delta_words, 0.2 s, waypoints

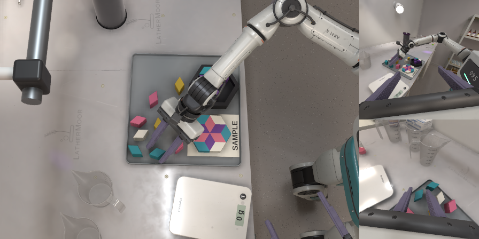R -61 1458 395, -48 77 -42, -66 0 75, 46. L 276 1229 185, -30 36 88, 84 -33 42, 128. Camera 2414, 0 95 32, 100 0 0

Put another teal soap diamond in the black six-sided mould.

R down 5 cw 1 L right 0
